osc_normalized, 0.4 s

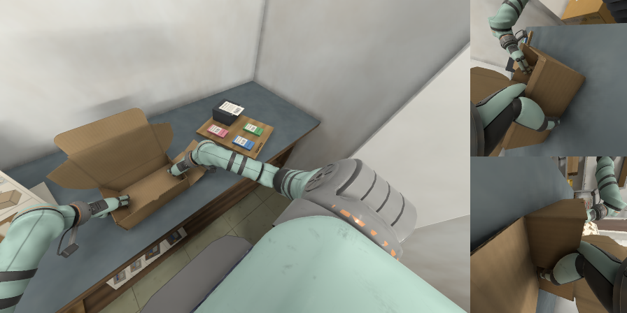R 515 -133 22, 67 3 -74, -2 100 2, 0, tips 12 35 104, 18 44 105, 3 44 105. L 491 104 23, 31 5 -95, -5 100 3, 32, tips 13 -28 105, 17 -72 105, 3 -73 105. Base. Camera 100 -52 591, 43 -45 -79, -66 -75 6

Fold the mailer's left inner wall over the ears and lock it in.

[0.000, 0.000, 0.000, 0.000, 0.000, 0.000, 1.00, 0.000, 0.000, 0.000, 0.000, 0.000, 0.000, 0.000, 0.000, 0.000, -0.005, -0.034, 0.040, -0.017, -0.182, -0.014, 0.52, 0.000, 0.000, 0.000, 0.000, 0.000, 0.000, 0.000, 0.000, 0.000, 0.000, 0.000, 0.000]
